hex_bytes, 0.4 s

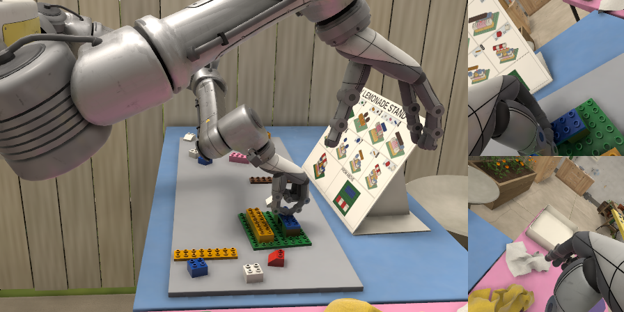R 193 189 616, 0 100 0, 100 0 8, 104, tips 9 -10 133, 25 112 135, 7 113 135, -11 113 131. L 132 489 986, 0 100 0, -97 0 -23, 0, tips 19 -43 121, 20 -55 123, 7 -46 78, -11 -43 69. Base. Camera 538, 1 34 94, 100 -2 0

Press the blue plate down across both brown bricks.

8027F57F880080080000080080080080080080080080080080080080080180F6EA800800800FFF81173679F8228C27898018027C98008007D78017FF7FD
